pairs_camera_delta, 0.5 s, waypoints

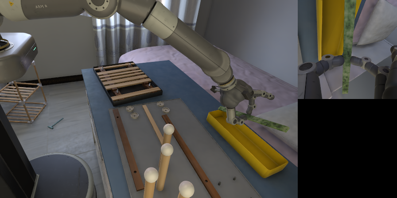R 388 67 710, 61 67 43, 68 -72 15, 12, tips 0 -19 158, 30 111 168, 0 16 161, -30 110 168. Base. Camera 1366, 7 -82 -57

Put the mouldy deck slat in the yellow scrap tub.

position x=+5 y=+21 z=+11 rotation rx=-0.5 ry=+0.6 rz=-0.4 grip=-12 thumb thumb_x=+0 thumb_y=+3 thumb_z=-2 index index_x=+0 index_y=+0 index_z=+0 middle middle_x=+0 middle_y=-4 middle_z=-2 ring ring_x=+0 ring_y=+0 ring_z=+0 | base forward=+0 left=+0 turn_left=+0.0
